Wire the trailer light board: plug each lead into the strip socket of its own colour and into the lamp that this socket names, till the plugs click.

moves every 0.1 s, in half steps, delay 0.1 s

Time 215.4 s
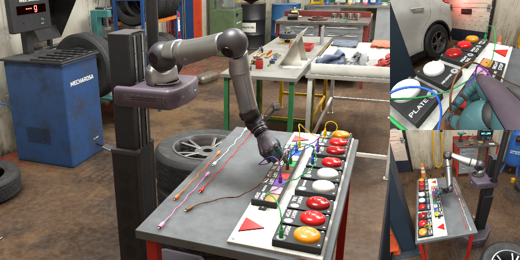C519 R580674660561578488488495401000t517537624i517554626m506544564r490541557l479541552e530563653

R500518504501500502500r500502499l500501499
hold
hold
R499518503
R499512503t499507498i500492497
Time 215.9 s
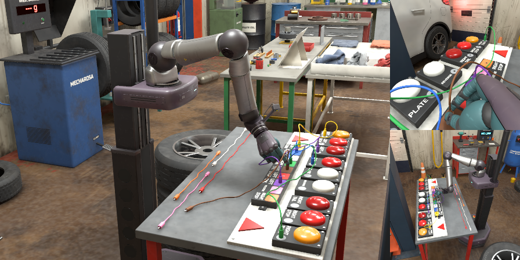C519 R579674660562578488488494401000t518537624i518554626m506545563r490543556l478542551e530564653

R498500501506500504500t500499500i500499500
R498494501510500502500t500498500i500502500
R498494501512500501500t500496500i500504500
R498496501t499490500i499512499m500499503r500499502l500499501
R497496499506500499500t498491500i498513498m500500506r500496504l501497503
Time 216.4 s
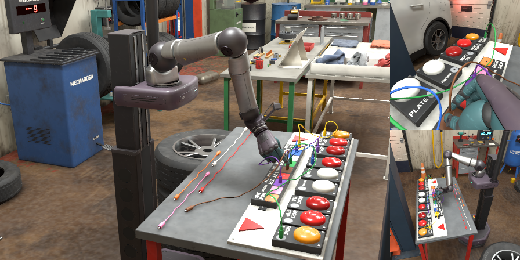C519 R580674661561579492488499401005t518532624i517560626m506544564r490543556l478542551e528561651

R489490501t498496500i498509499m500499504r500499505l501498505
R474478502t498500500i498502500m500500506r500499503
R455462505i499498500m500500505r500501504l500500502
R440442506i500497500m500500505r500501503l500500502
R426432509m500500502r500501503e459438490
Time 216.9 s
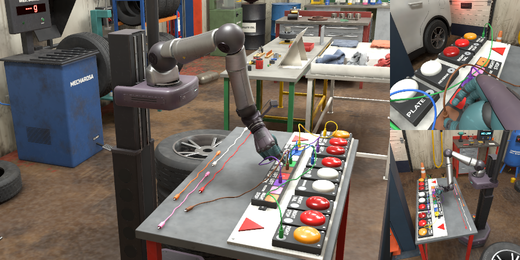C519 R574669661561579493488501401013t515528624i515567625m506544572r490541563l478539556e525556650

R418430511m500500502r500500502l500500502e454436490
R416440511e458446492
R423456512r500499501l501500502e468460494
R439472509r500499501e479476495
Re489490497
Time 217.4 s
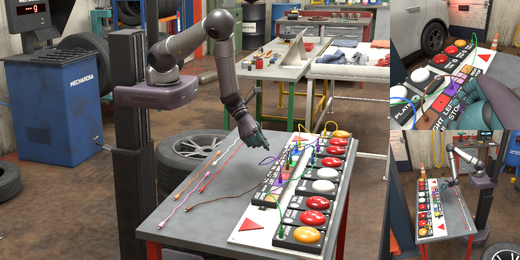C519 R559658663561579493488501401012t515528624i515566625m506544574r490541565l479539559e517546649

R483494502r500499501
hold
hold
hold
R487498493496496506500
R477498485492492515500
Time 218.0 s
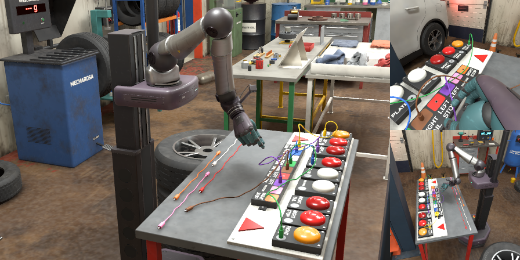C519 R557657663561579493488500401012t515528624i515566625m506544574r490540566l479539559e517545648

R462498474487488527500
R453500466484484535500
R446500456482482540500
R440504448481480541500
R432506441481480541500
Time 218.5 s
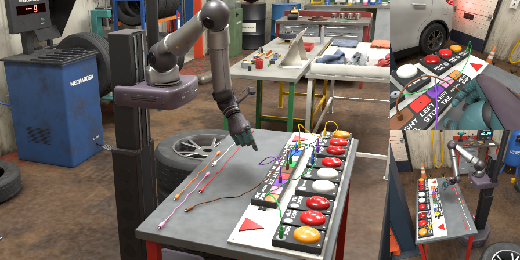C519 R547658656543590489500488401012t515528624i515566625m506544574r490540566l479539559e514538651

R426510434479480542500e481476503
R422512430480480544500e481484498
R417514426480480544500e482490496
R415518422480482544500e485496492
R412520419479482542500e490504489
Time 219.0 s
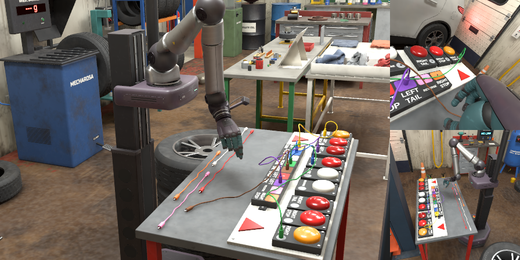C519 R531661642516597481519477404012t515528624i515566625m506544574r490540566l479539559e510534651

R413522417479482542500e495512487
R411524418480480544500e498518483
R413526418480480544500
R414528420480480544500
R418528423479480542500
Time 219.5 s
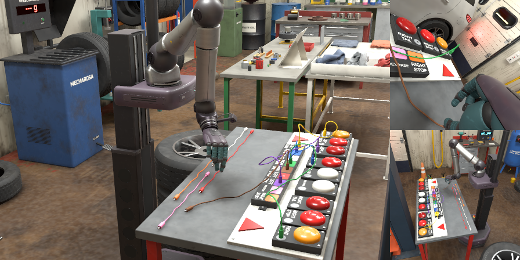C519 R513666624491594468539473412012t515528624i515566625m506544574r490540566l479539559e509538648

R422530426479480542500
R427532432479480542500
R431532436479482542500
R438534444479482542500
R446534451479480542500
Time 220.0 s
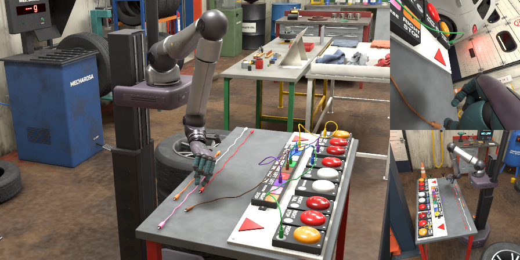C519 R498672610470583452558476422012t515528624i515566625m506544574r490540566l479539559e514549644

R455536460480480544500e534576492
R464534469481480541500e538576499
R476534479484484535500e532570502
R485530488487488527500
hold
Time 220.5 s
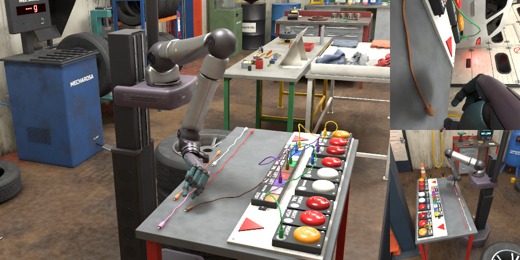C519 R491678603457566439573485433012t515528624i515566625m506544574r490540566l479539559e520564643

R495510498
hold
R496500502
hold
hold
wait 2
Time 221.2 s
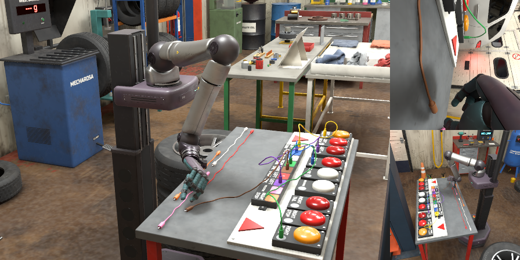C519 R490679602456564437574486434012t515528624i515566625m506544574r490540566l479539559e522566644

R501500502
hold
hold
R499498503
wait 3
R501514502
R501530502500498500500
R502542504
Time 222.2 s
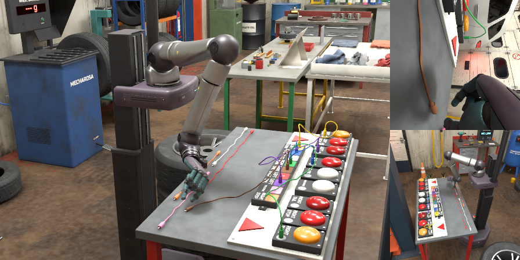C519 R491680603456564437574486434012t515528624i515566625m506544574r490540566l479539559e522568643

R501544502
R501536502
R500528500
hold
hold
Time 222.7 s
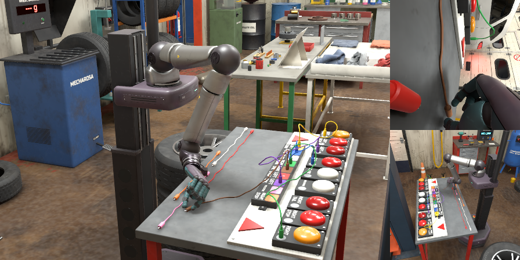C519 R491688603456564437574486435012t514528624i515566625m506544574r490540566l479539559e522575643

hold
hold
R498508501t503504500i500496500
R496514502
Ri500496500
R497510499t505504501i500496500
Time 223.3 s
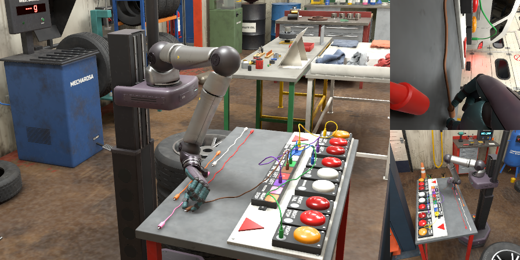C519 R491689603456564436574486435007t509531623i515563625m506544574r490540566l479539559e523576643

Ri501495500
Rt506504501i501494500
Rt506506500i501493500
R496508500t506507500i501493500
R496500500t505505500i501491499
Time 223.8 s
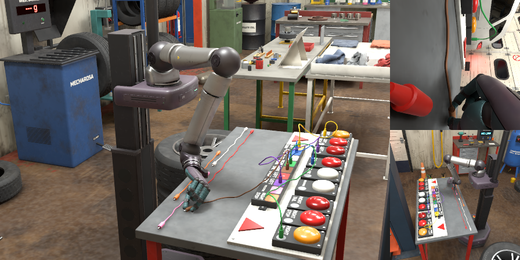C519 R491689603456563436575485435003t510534625i515560627m506544574r490540566l479539559e523577643

R496490500t506510497i502487495m500500499r500500499
R496476500t507519493i504478491m500500497r500500497l500500498
R496464500t507527488i506473486
R498458501t504521492i503482492m500500497r500500497l501500497
R498462501t503514496i502489496m500500497r500500497
